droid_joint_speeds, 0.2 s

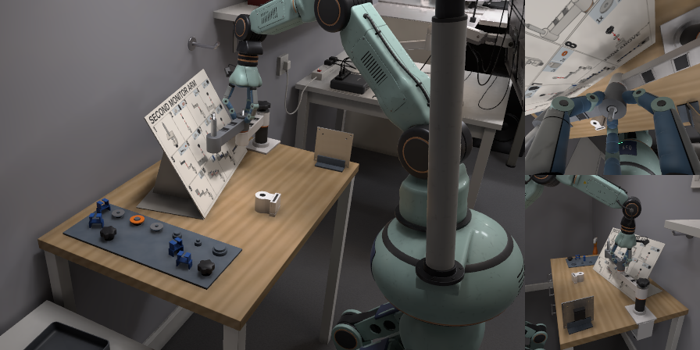R joints 23 34 72 14 70 117, 530 -179 951, -2 19 -98, -82 -57 -10, 31, tips 0 -21 146, 20 13 145, -22 13 147. Torso joints 225. Base. Camera -130 1076 1529, 37 -80 -48, -90 -44 5

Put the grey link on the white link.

[-0.02, 0.09, -0.17, -0.02, 0.10, -0.10, 0.89, 0.000, 0.000, 0.005, 0.001, 0.001, 0.005, 0.000, 0.000, 0.000, 0.000, 0.000, 0.000, 0.00]
